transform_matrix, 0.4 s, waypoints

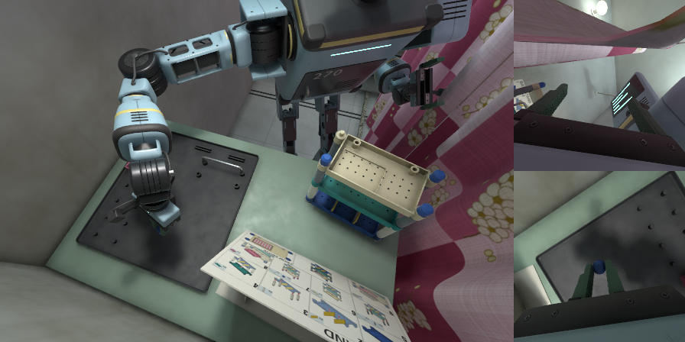R 467 -624 110, 21 -27 -94, -76 -65 2, 22. L 252 223 224, 55 -24 80, -81 9 58, 110. Base. Camera 682 -383 741, -45 6 -89, 20 98 -3
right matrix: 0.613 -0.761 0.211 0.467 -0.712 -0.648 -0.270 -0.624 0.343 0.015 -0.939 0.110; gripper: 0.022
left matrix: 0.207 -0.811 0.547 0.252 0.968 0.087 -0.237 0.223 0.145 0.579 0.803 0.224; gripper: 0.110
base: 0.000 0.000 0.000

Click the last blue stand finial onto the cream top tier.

right matrix: 0.628 -0.749 0.212 0.442 -0.703 -0.662 -0.258 -0.483 0.333 0.013 -0.943 0.168; gripper: 0.000
left matrix: 0.207 -0.811 0.548 0.252 0.968 0.087 -0.237 0.223 0.145 0.579 0.802 0.224
